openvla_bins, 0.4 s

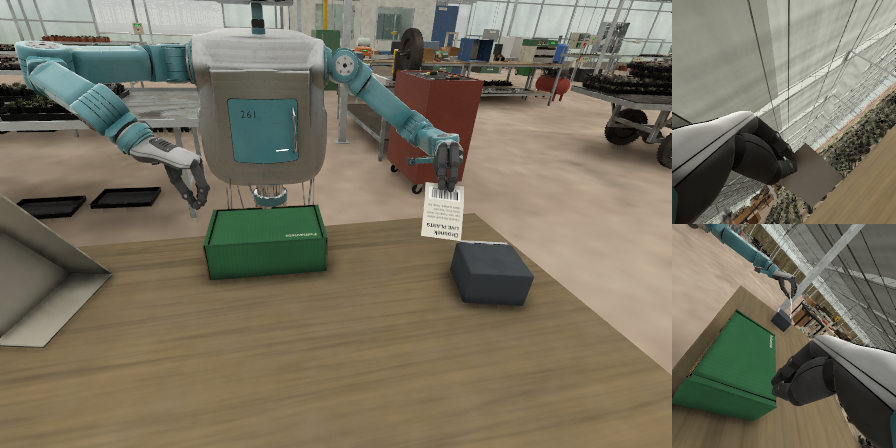R -279 -45 688, 17 87 45, 97 -7 -24, 0, tips 14 43 124, 21 52 126, 4 53 124. L 219 -77 695, -18 86 -48, 8 50 86, 0, tips 16 -40 124, 22 -51 125, 4 -50 125. Base. Camera 1287, 3 -87 -49

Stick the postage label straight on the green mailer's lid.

128 128 128 128 128 128 0 128 128 128 128 129 129 128 128 128 58 122 116 130 150 141 0 128 128 128 128 128 128 128 128 128 128 128 128
